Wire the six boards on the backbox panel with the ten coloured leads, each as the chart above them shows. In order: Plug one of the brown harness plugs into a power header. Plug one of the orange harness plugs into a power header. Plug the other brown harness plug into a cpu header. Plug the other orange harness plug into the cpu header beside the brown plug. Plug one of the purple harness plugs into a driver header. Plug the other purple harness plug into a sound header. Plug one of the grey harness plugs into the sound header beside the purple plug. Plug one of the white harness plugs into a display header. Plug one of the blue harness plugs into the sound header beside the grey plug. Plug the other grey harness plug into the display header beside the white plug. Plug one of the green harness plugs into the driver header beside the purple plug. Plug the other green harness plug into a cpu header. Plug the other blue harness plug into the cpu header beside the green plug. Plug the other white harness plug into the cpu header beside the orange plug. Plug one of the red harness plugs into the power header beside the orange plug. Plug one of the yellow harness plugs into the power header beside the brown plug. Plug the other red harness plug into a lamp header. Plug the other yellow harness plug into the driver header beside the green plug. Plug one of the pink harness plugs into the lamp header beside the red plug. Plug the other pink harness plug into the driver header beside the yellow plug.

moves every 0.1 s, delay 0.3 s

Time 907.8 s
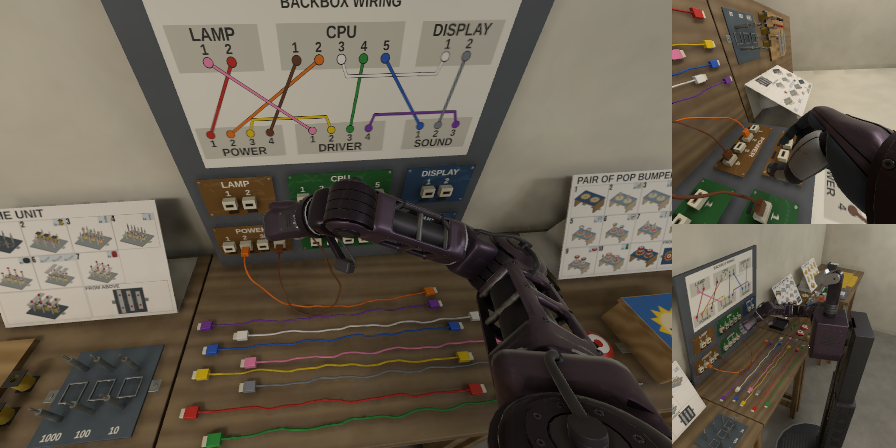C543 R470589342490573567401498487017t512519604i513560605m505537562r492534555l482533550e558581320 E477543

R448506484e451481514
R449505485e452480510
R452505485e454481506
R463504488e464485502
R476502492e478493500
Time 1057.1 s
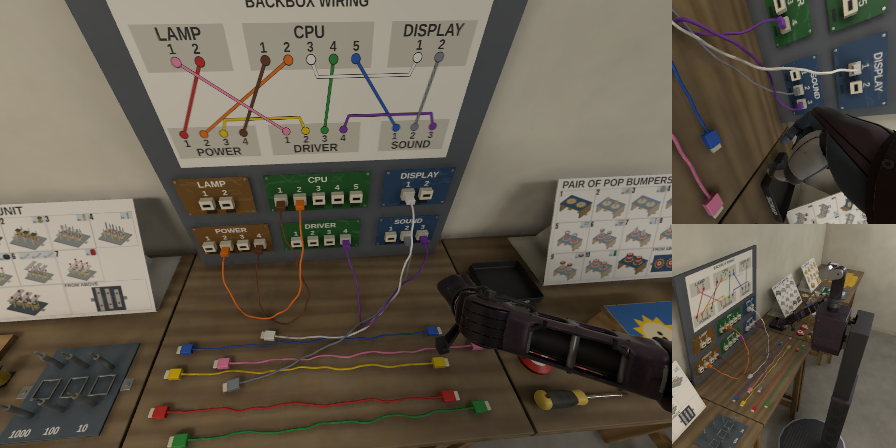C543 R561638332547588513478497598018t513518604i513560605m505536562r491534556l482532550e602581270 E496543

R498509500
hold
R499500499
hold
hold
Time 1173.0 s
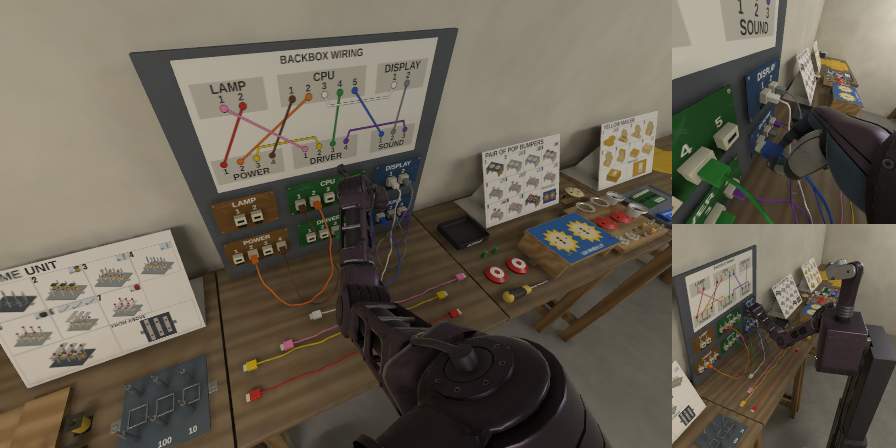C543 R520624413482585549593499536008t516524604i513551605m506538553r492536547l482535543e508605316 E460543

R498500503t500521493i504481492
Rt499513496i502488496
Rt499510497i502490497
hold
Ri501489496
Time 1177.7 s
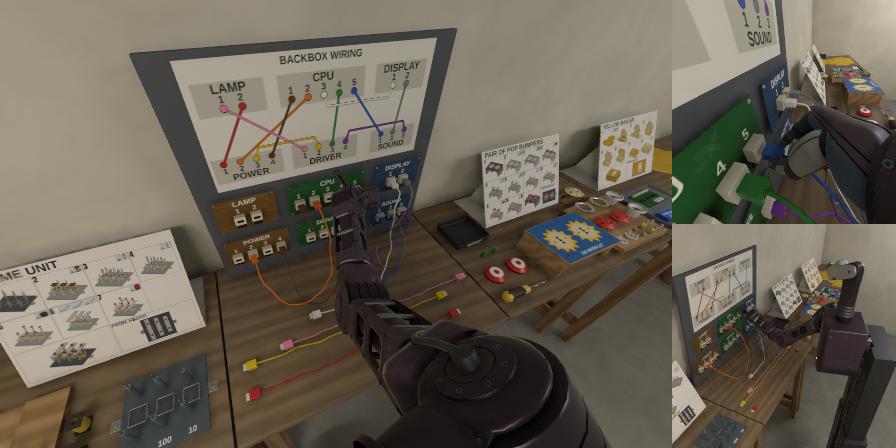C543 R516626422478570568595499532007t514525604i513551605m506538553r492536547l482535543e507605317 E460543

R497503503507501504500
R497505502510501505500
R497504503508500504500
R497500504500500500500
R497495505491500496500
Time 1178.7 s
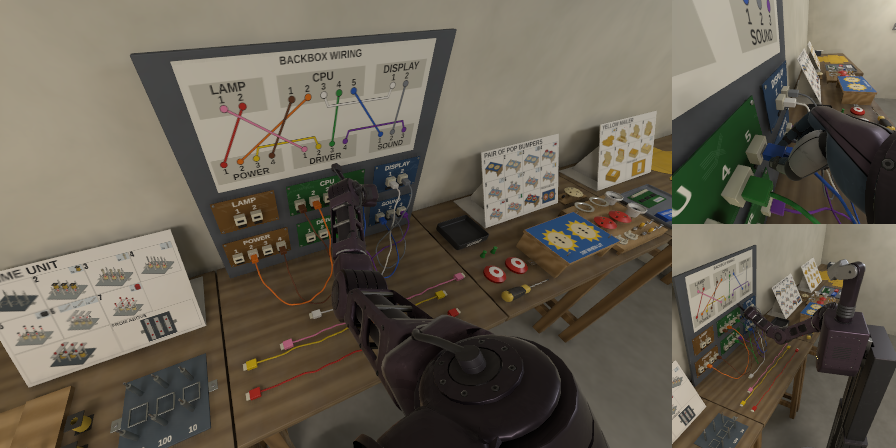C543 R515625423481576562596500529007t513526604i513551605m506538553r492536547l482535543e506600322 E460543

R498506501514500506500
R497502502504500502500
R497497504492500497500
R496494506486500494500
R496493505487500494500t509537479
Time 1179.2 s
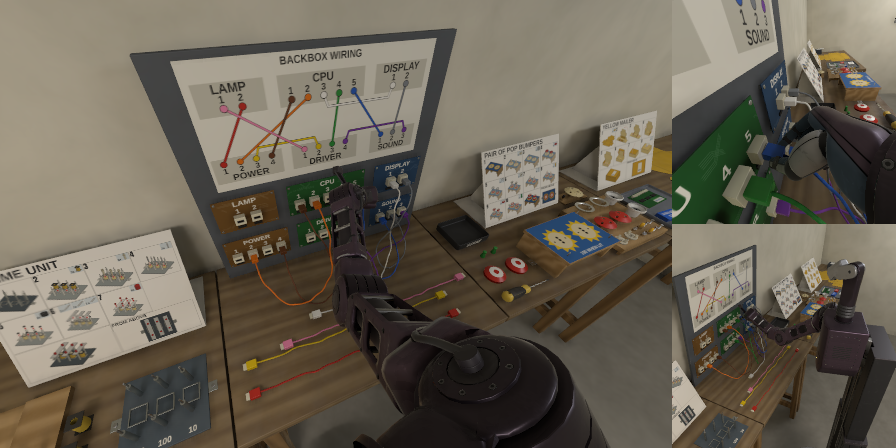C543 R515626423477565572596502529007t513526604i513551605m506538553r492536547l482535543e507605318 E460543

R496498503497500499500
R497502502507500504500
R497502501508500504500
hold
R497501503
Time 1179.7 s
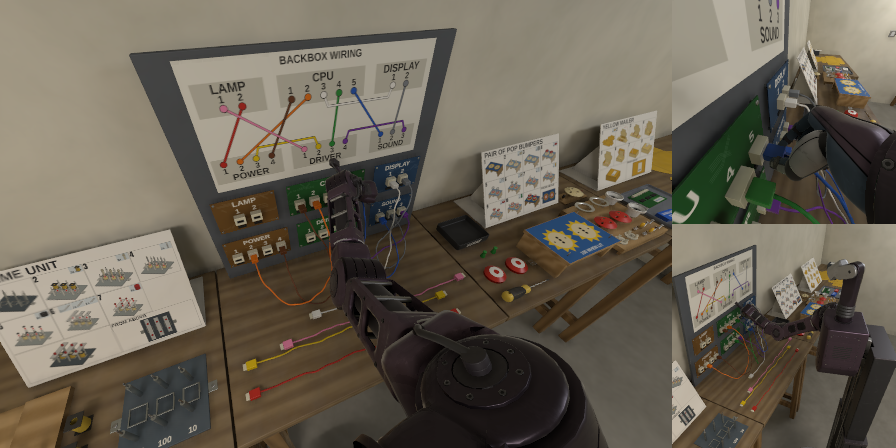C543 R515625423481576562596501528006t513526604i513552605m506538553r492536547l482535543e506601321 E460543

hold
hold
hold
hold
hold
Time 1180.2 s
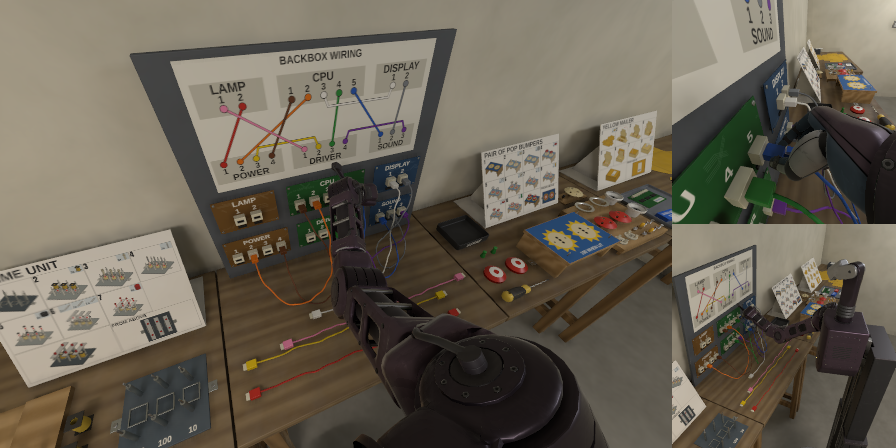C543 R515626423479572566596502528006t513526604i513552605m506538553r492536547l482535543e506602320 E460543

R498502502506499502500
R498504502509498503500
R498501503503498500500
R497498504494499497500t510536480
R497496506489500496500
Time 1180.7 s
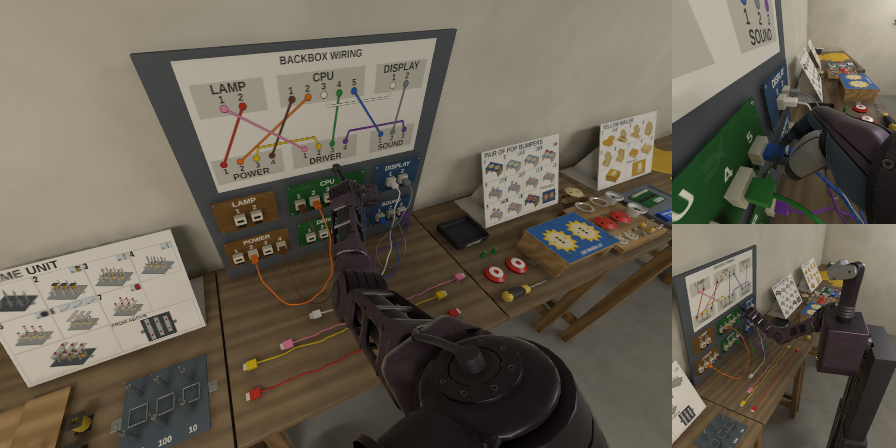C543 R515626423477567570595502530006t513526604i513552605m506538553r492536547l482535543e507604318 E460543

R496495506490500496500
R497498504498500499500
R497501503507500503500
R497504502511501505500
R497504502511501505500
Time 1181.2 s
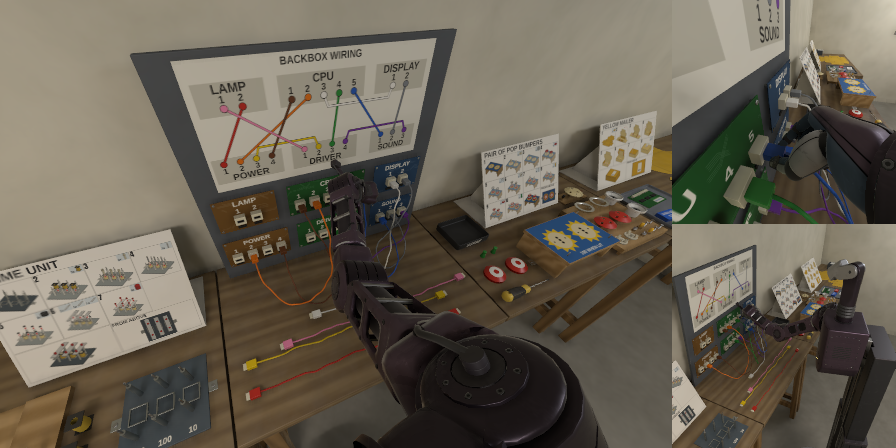C543 R515625424480576562595500530007t512526604i513552605m506538553r492536547l482535543e506600322 E460543

R497502504503500502500
R496499505494500498500
hold
R496499505498501499500
Rt511537479
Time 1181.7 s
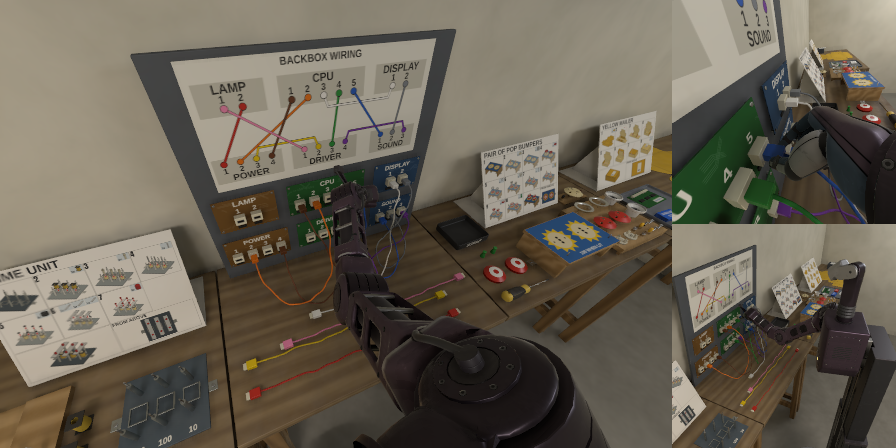C543 R515626424478571566595502530006t513526604i513552605m506538553r492536547l482535543e507603320 E460543

hold
hold
R498499501500500500500t507520493i504480492
R500499498t500499500i500499500
R500499498t499498500i499502500
R499499498t499496500i498504500
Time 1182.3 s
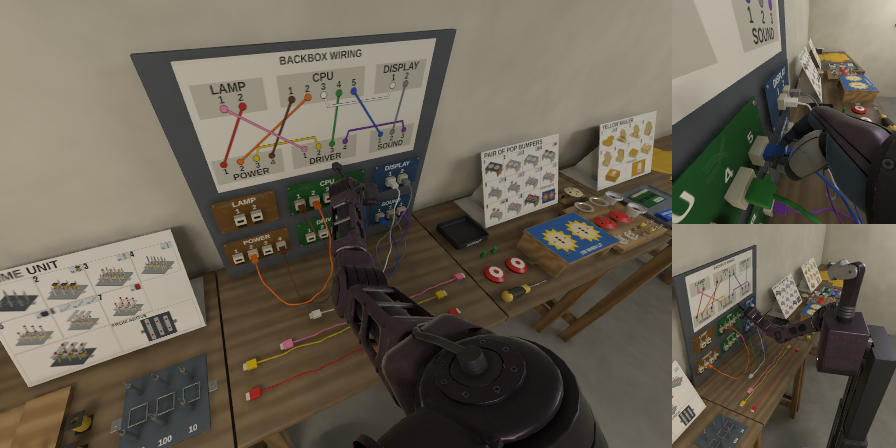C543 R515626423478572566596502529007t513526604i514552605m506538553r492536547l482535543e506602320 E460543

R500498494t500493500i499507500m500499502r500500501l500500501
R503496490i499507499m500499505r500500503l500498504
R506493484t500497500i499504499r500499504l500499503
R508491480i500501500m499500505r500498506l501498504
R507491480m499500504l501499503
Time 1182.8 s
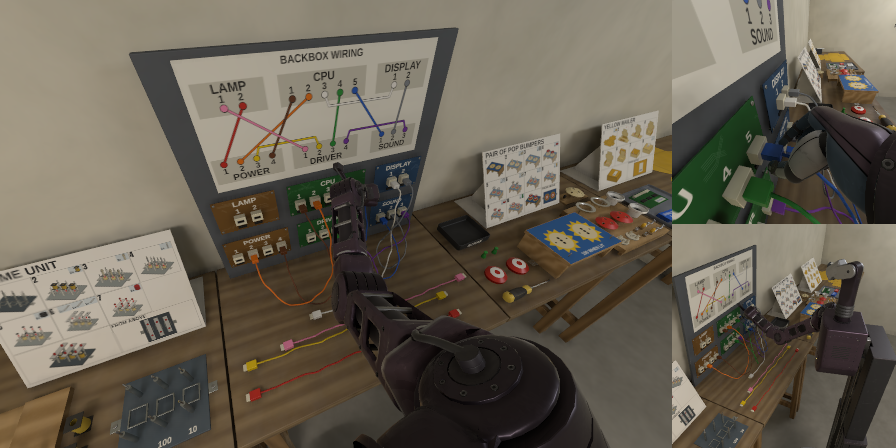C543 R516625421478572566596502529017t512519604i513559605m506537555r492536548l481535544e507604317 E460543

R506493483m499499504
R503496490i500499500r500500502
Rl500500501
Rl500500501
Rl500500501
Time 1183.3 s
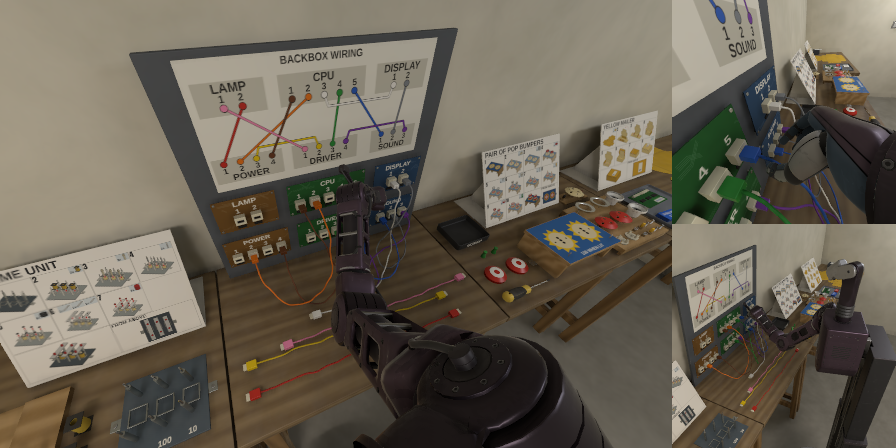C543 R520621413478572566596502529018t512518604i513561605m505536561r492534554l482533549e506610311 E460543

hold
R500499498
R500499497e505502500
R501499493500497500500
R503498487500494500500
R504497477501489501500
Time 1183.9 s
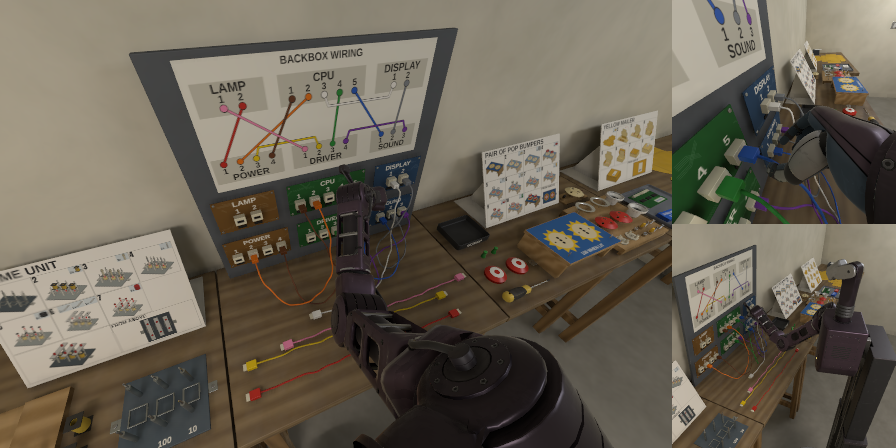C543 R520622413479572566596502529017t512518604i513561605m505536562r492534555l482533550e507610311 E460543

R506496468501484501500
R507496463501482500500
R507496462501481500500
R506498464501481501500e536516473
R503501466501480501500e547513473
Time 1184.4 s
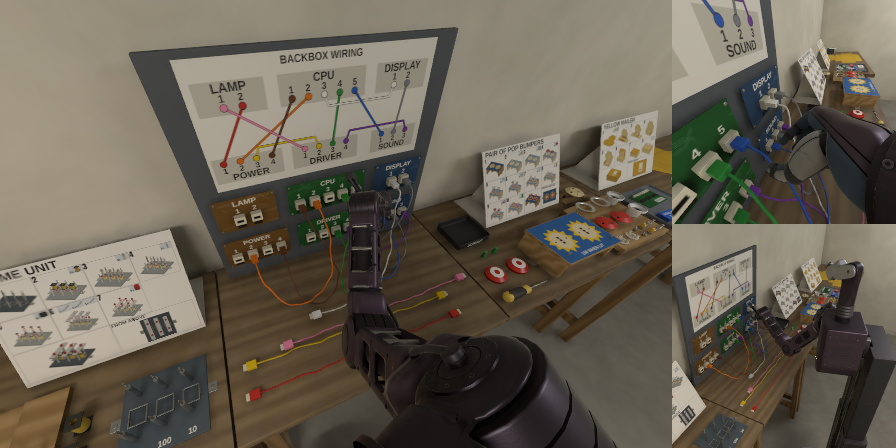C543 R522620402466571561588502547017t512518604i513560605m505536562r492534555l482533550e515620300 E460543

R497510472500480500500e543509474
R491518477500480500500
R486524481501481501500
R484528484501481501500
R483530485500481501500
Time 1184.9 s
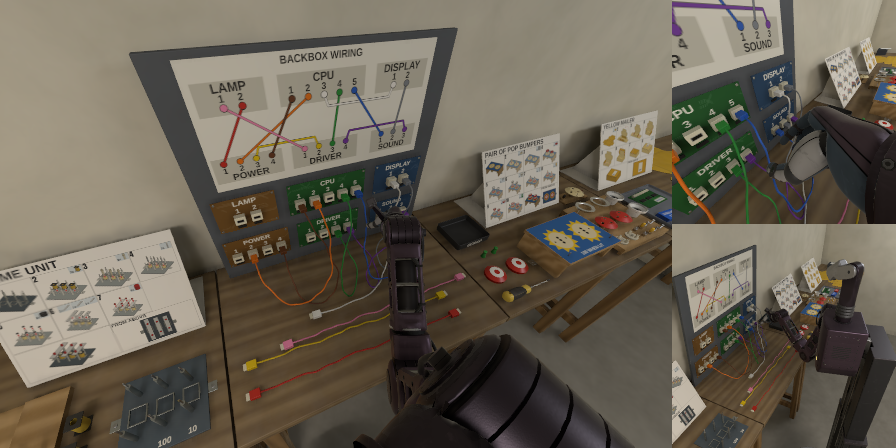C543 R521623384447571546567501575017t512518604i513560605m505536562r492534555l482533550e533626286 E460543

R483530485500481500500
R484529485501481500500
R483530485501481501500
R483529485501481501500
R482529485501481501500
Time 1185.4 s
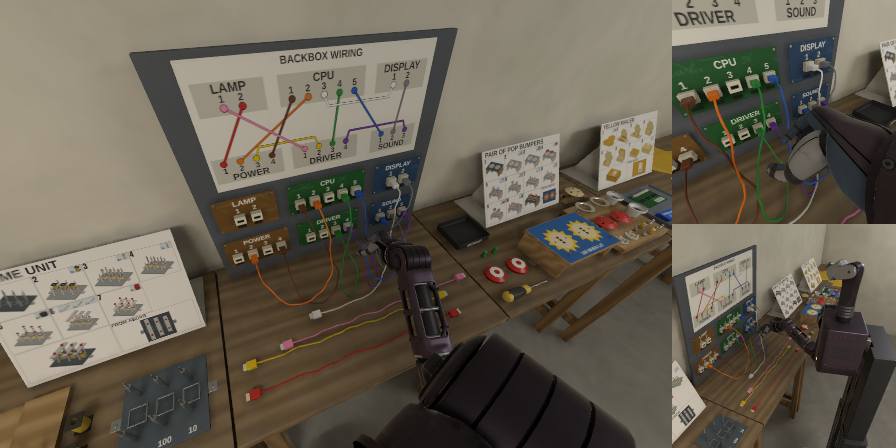C543 R513638375433570526536501593017t512518604i513560605m505536562r492534555l482533550e544626277 E460543

R482529485500481500500
R482530485500481500500
R483531486501482501500
R483533487501483501500
R483537490501484500500
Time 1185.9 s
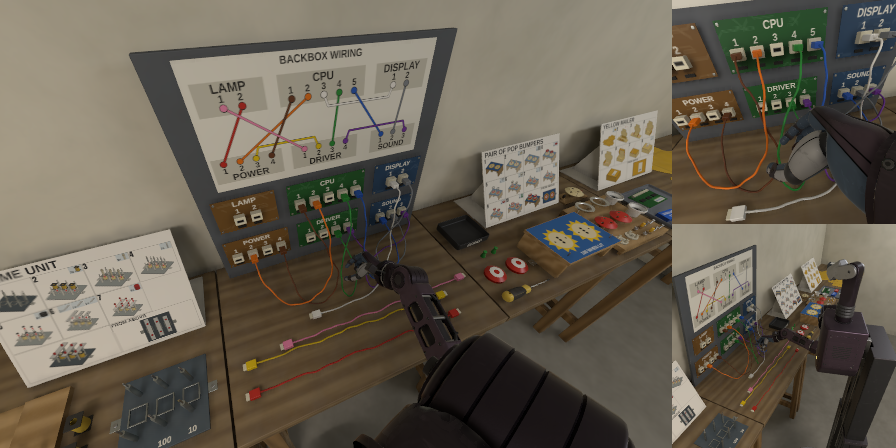C543 R502656366427569499498500600017t512518604i513560605m505536562r492534555l482533550e553623279 E460543

R484539492501486500500
R487531495500490500500
R491520497500493500500
R496510498
R499503498
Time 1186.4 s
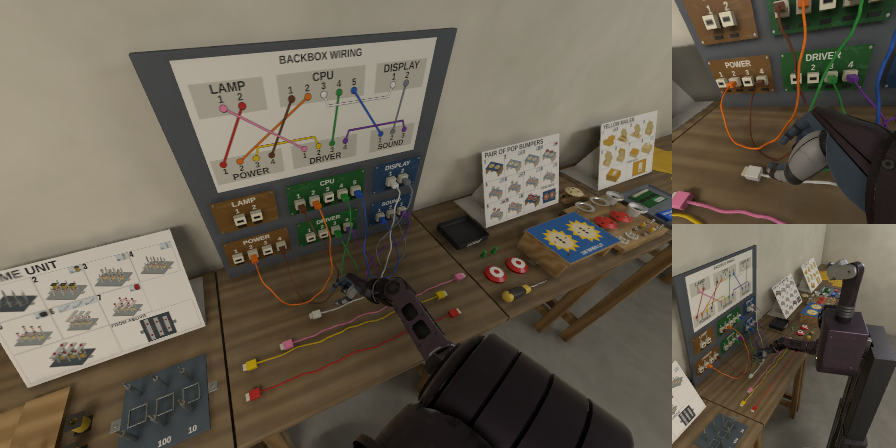C543 R495673361429568482474498596017t512518604i513560605m505536562r492534555l482533550e546623286 E460543

hold
hold
hold
hold
hold
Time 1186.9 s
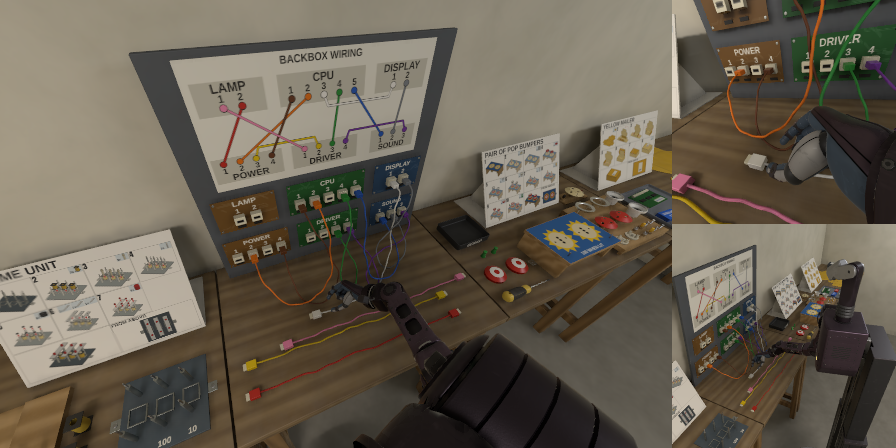C543 R494677360430568479469498595017t512518604i513560605m505536562r492534555l482533550e544623288 E460543

R499500500
R499501501
hold
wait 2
R494502497501500500500
R487506496
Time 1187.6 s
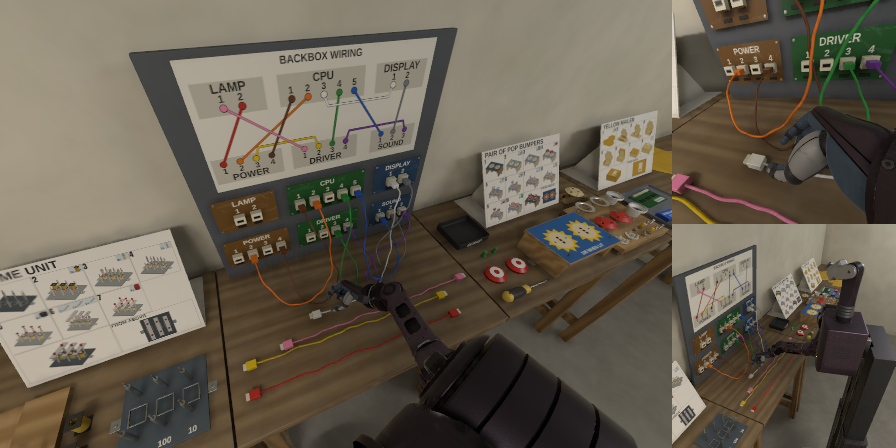C543 R494678360430568479469498595017t512518604i513560605m505536562r492534555l482533550e544623288 E460543

R481510495502500499500
R479513494503500499500
R484514495
R492514497
R498511499
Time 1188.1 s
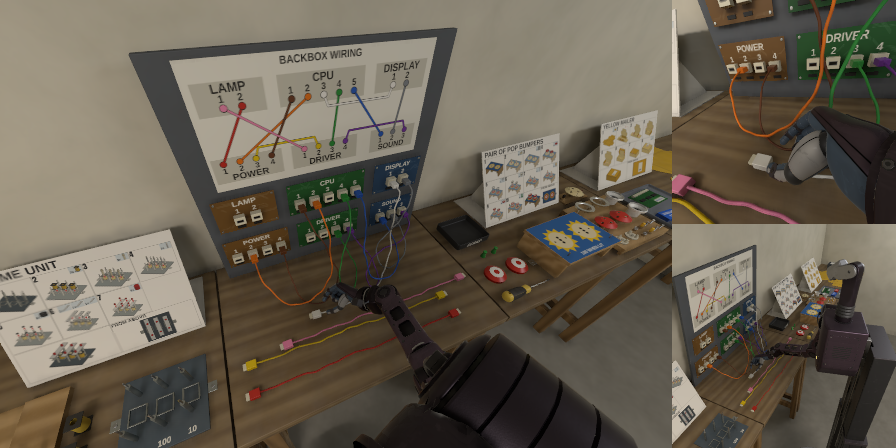C543 R488681359430569480469496595017t512518604i513560605m505536562r492534555l482533550e539624288 E460543

R499508499
R499504499
hold
hold
Rt500504500i500495500
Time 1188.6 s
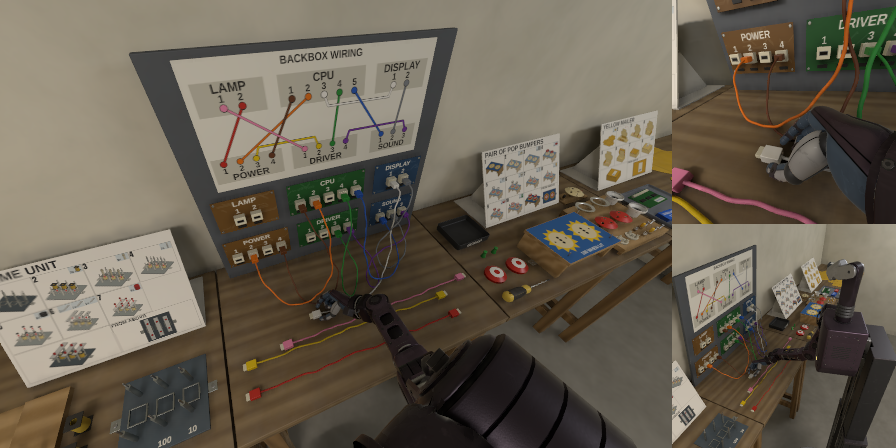C543 R485687358430569481469495595017t513518604i513560605m505536562r492534555l482533550e534624290 E460543

hold
Ri500495500
R499500499t499503500i500495500
Rt499503500i500495500
Rt499503500i500495500
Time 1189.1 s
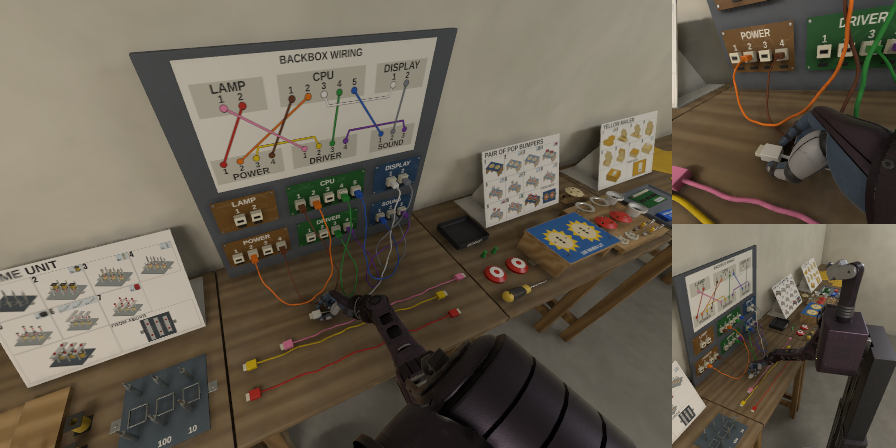C543 R485687358430569481469495595012t513522604i513557605m505536562r492534555l482533550e534624290 E460543

Rt499500500i500498499
Rt500506498i501492497
Rt500513496i502486495m500500498r500500497l500500498
Rt500515495i502486495l501500498
Rt500509498i501492498m501500497
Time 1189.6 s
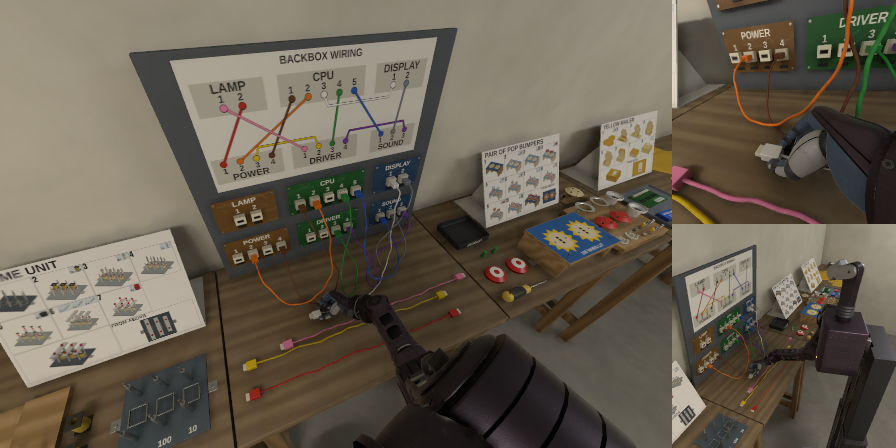C543 R485687358430569481469495595009t514523604i513552605m505536562r492534555l482533550e534624290 E460543

Rt500507498i501494498m500500497r500500498l501501498
Rr500500498
Rm500500497r500500498l500500498
Rr500500498l500500498
R500498499t500510498i501491498m500500497r500500498
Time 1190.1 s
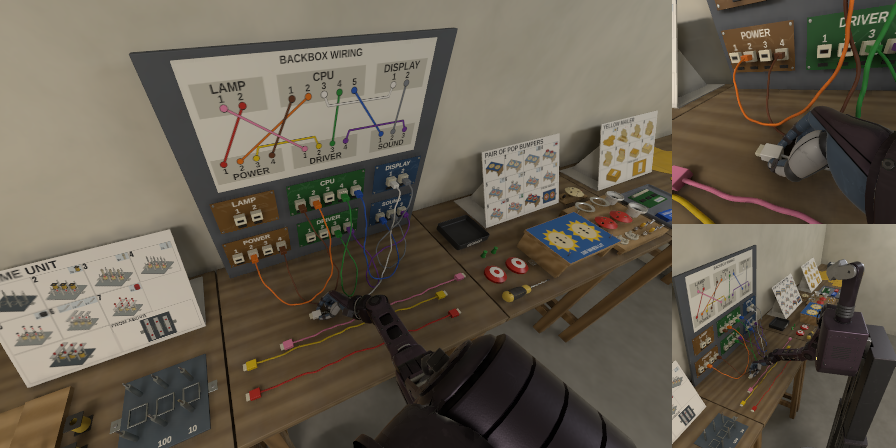C543 R485687358430569481469495595008t514524604i513552605m505536557r492534551l483534546e534624290 E460543

R501494497500501500500i501490497r500500498l500500498
R504488492500503500500m500500498r500501498l500501498
R509482484500505500500t501511497i502489496m500501498
R514479478500509500500
R520479475500514500500t501512496i502488496r499501499l500501499
R526480481499518500500t501515495i502486495
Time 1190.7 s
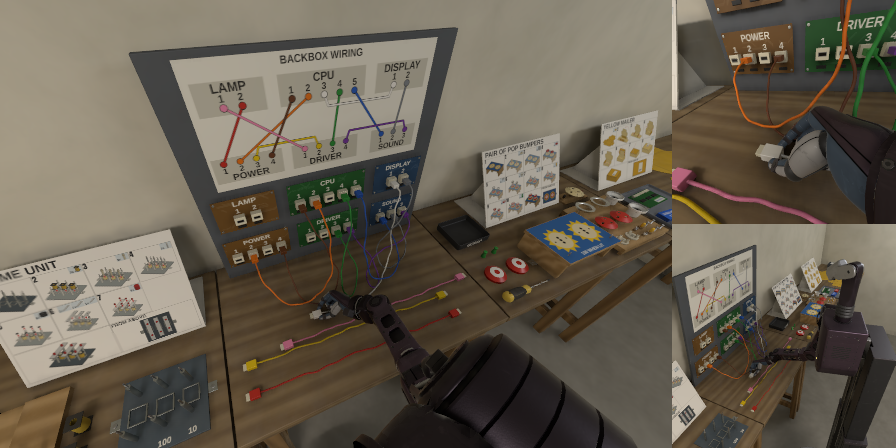C543 R486684356430569483472496596008t513524604i513552605m505537554r492535548l482534544e540626282 E460543

R532483493499519500500t502517494i503484494e510499464
R535485505499519500500t502520494i503481493e505499476
R533485512499519500500t502522492i504479491e507498487
R527480516499519500500t503524491i505477490e502499492
R517474519499519500500t501516495i503483494e489503494
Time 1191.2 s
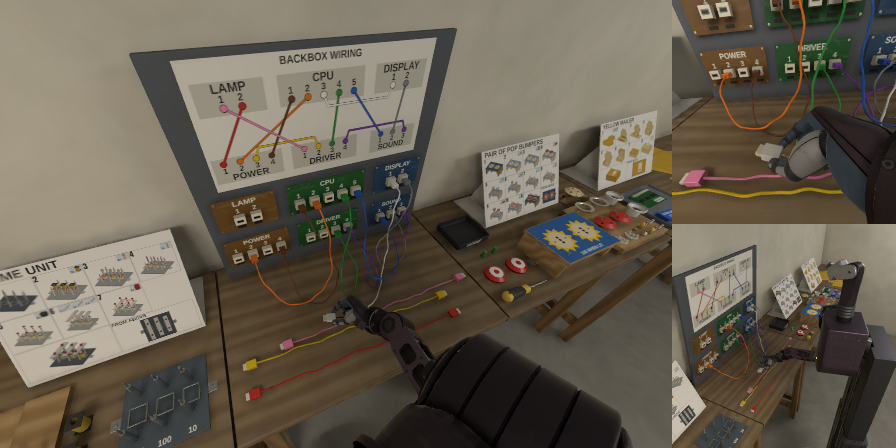C543 R502673350428569505504497600008t513525604i513552605m505537553r491536547l482535543e549626262 E460543

R506468520499519499500t501514496i502485495e477507498
R498463521499519499500t502516495i503483494e472508503
R494461522499520499500t502519493i504481492e472507510
R493460523499520499500t502517494i503483493e475505517
R494460523499520499500t502519493i502481492e480503523
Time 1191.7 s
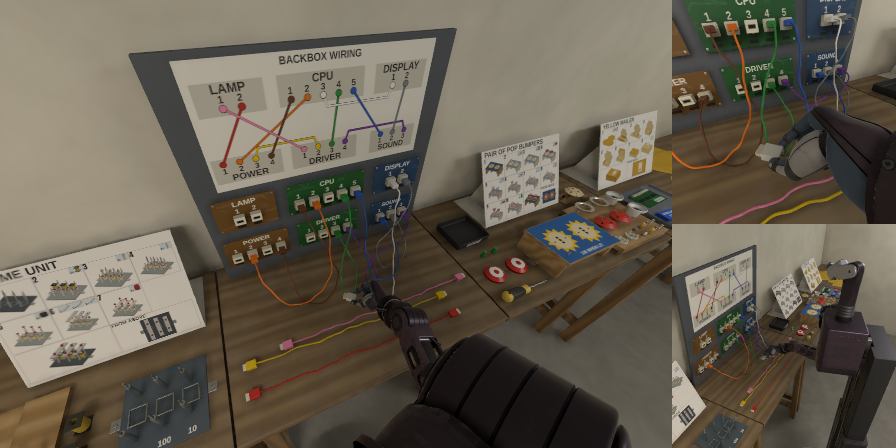C543 R510660359433570525535499594008t513525604i513552605m505537553r491536547l482535543e542628260 E460543

R494459522499520500500t503512497i498488496m500501499e484501529
R492462524499520500500e487498536
R491466527499520499500t503514496i501486495e489494543
R490472531499519499500t502517494i502483493e482491546
R488478536499519499500t501514496i502485495e469488545
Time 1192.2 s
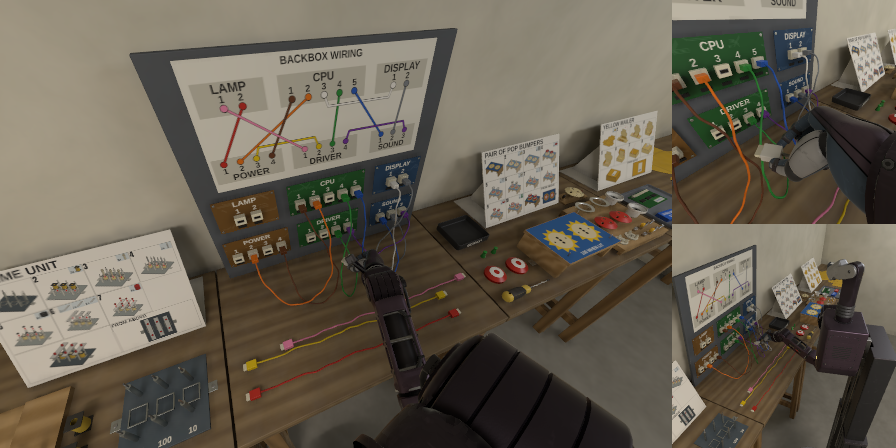C543 R508639372447571546566501575008t513524604i514552605m505538552r491536547l482535543e532629273 E460543

R487483538499519499500t501510497i502489497e456485540
R486486539500518499500t501512496i502488496e454480538
R485490536500515499500t501514496i502485495
R487494532499511500500t501517494i503483493
R490499527499506500500t502519493i504481492
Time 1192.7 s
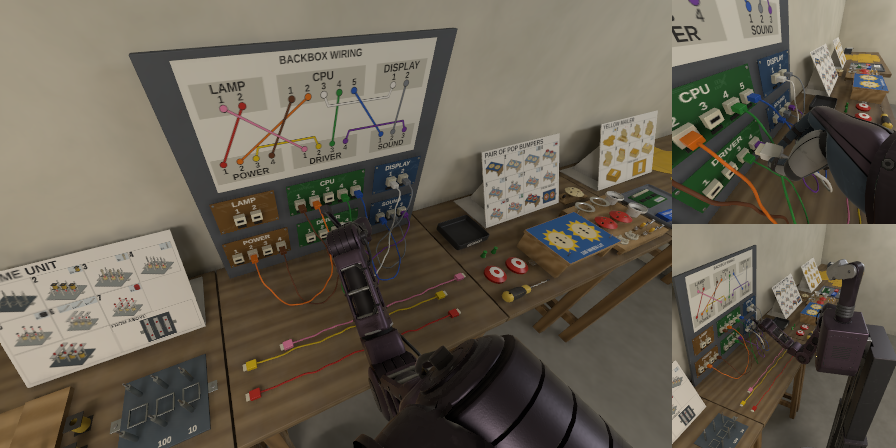C543 R504626391467573560588501547008t514524604i513552606m505538552r491536547l482535543e515622296 E460543

R491502522t502521492i504478490
R493503515t502524491i503476489
R495502509501500500500e502493510
R497501505t503520493i501480491e505496507
Rt503513496i502487495
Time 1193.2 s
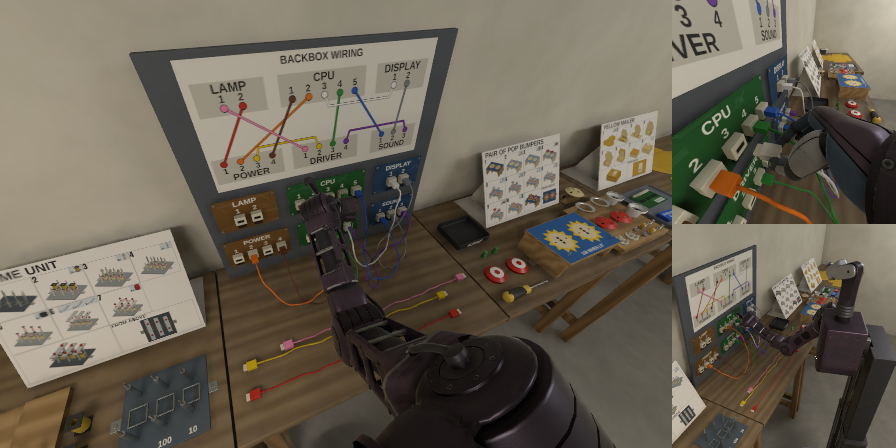C543 R498625407477574563594501534007t514525604i516551606m505538552r491536547l482535543e506612308 E460543

Rt503510497i499490496
Rt504511497i494489496
Ri498489496
Rt502511497
hold
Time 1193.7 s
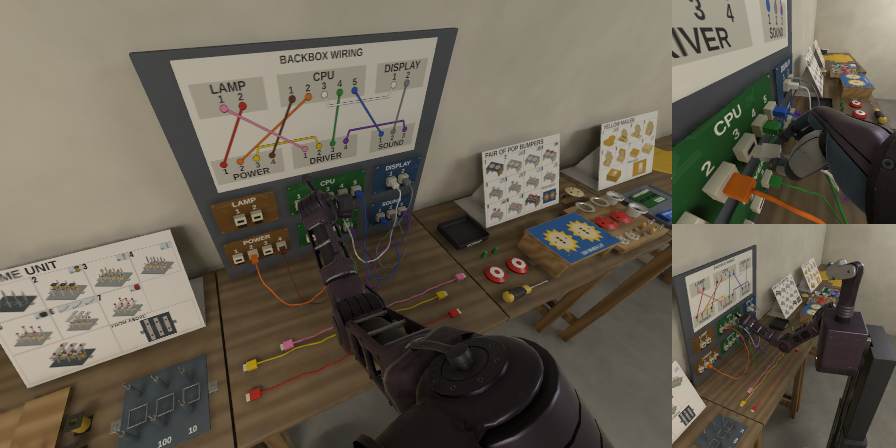C543 R497626409477573564594500534008t514524604i515552605m505538552r491536547l482535543e507611310 E460543

hold
Rt499511497
hold
R500498498
hold
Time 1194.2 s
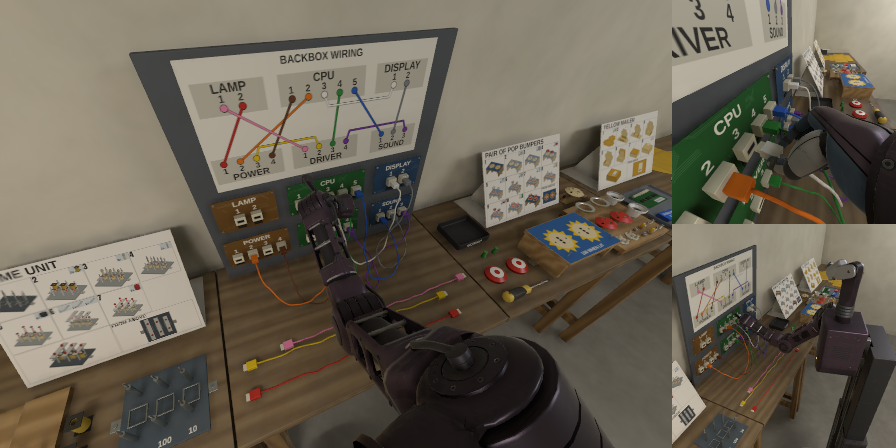C543 R497626409477573564594500534008t516524604i513552605m505538552r491536547l482535543e507611310 E460543

R499499498
hold
R500499498
hold
R499499500499499497500
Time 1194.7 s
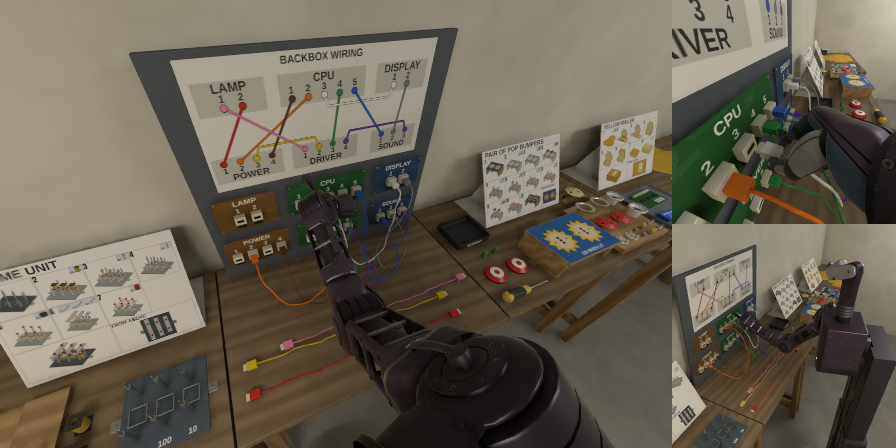C543 R497626409477573564594500534008t515524604i513552605m505538552r491536547l482535543e507611310 E460543

R497498501499497494500
R496498501499496492500t499511497
R497498501499497493500
R498498501499498496500
R498499501
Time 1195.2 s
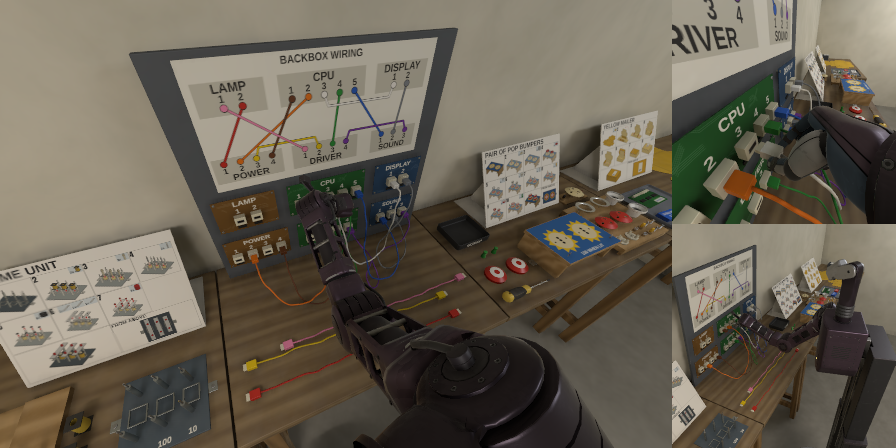C543 R496626410481576562592493538008t515524604i513552605m505538552r491536547l482535543e507610311 E460543

R498499502
R498499502
R499500501502500500500
R499500500502500501500
R499499501499500501500t500512496i502488496
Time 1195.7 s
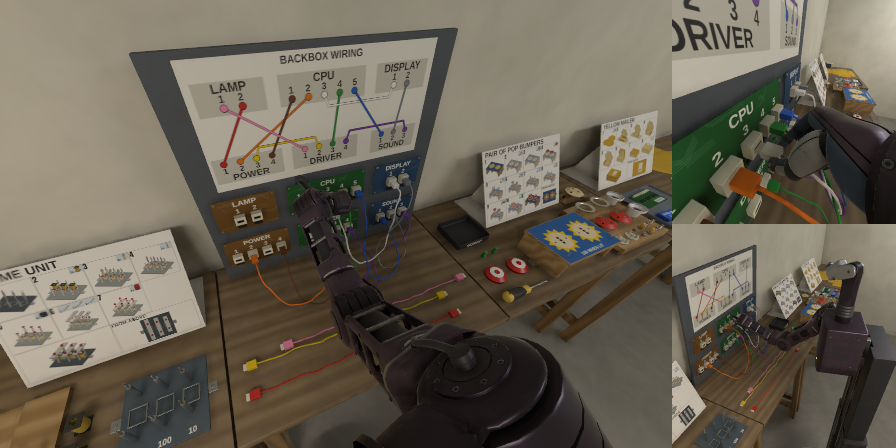C543 R495626411482577561592491539008t514524604i513552605m505538552r491536547l482535543e506608313 E460543

R498497502496500500500t500511497i502489497
R498498502498500500500t501513496i502486495
R499500501501500500500t502515495i503484494
Rt503517494i503481492
Rt504520493i504479491
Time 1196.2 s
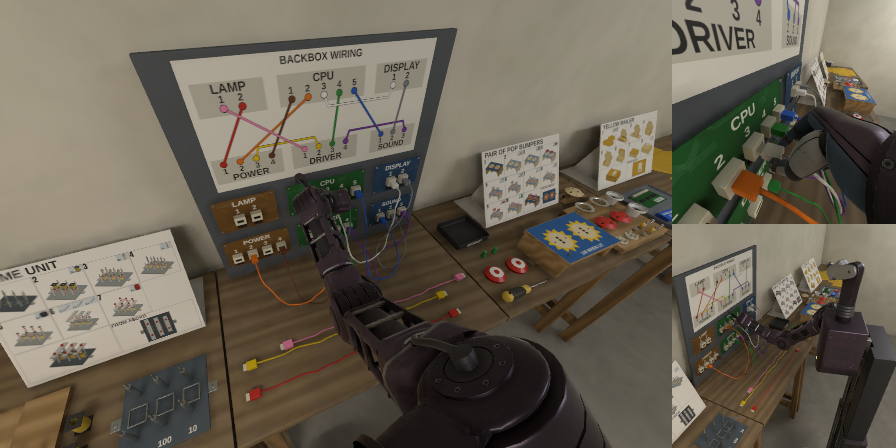C543 R495625412481578560592492539008t512525604i513552605m505538552r491536547l482535543e506607314 E460543

Rt504522492i505477490
Rt504523491i505476489
R498501501501500501500t505527488i506472486m500499501
R497502500504501502500t506535482i508466480
R496503500506502502500t506535481i508465478
R495502502501502500500t506536480i508463477
R495499504495502499500
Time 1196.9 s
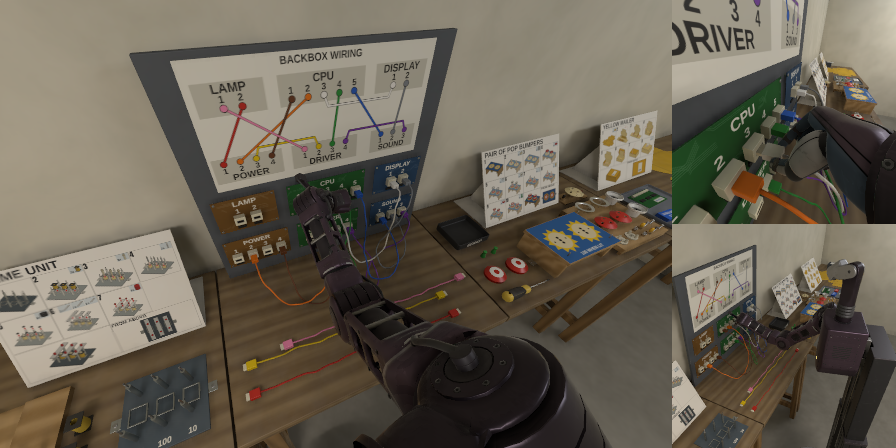C543 R495625412481576561592492539007t512526604i513552605m505538552r491536547l482535543e506608313 E460543

R495497504494501499500t507535481
R495499504496501499500i509462476
R495502504501501501500
R495504503506501504500
R495505503509500505500
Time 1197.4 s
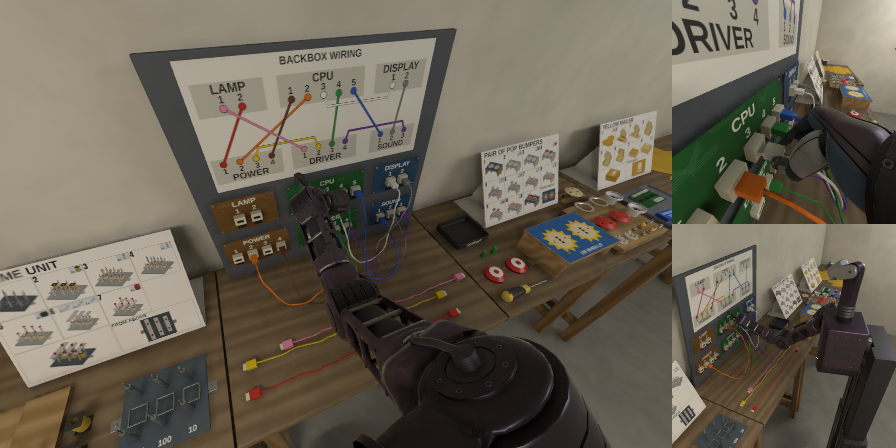C543 R495625413483578560593493535005t511528603i513553605m505537553r491536547l482535543e503605316 E460543

R495505503508500504500
R494501504500500500500
R494497505491500496500t509532482i509460475
R494494507486500494500
R494495507487500495500
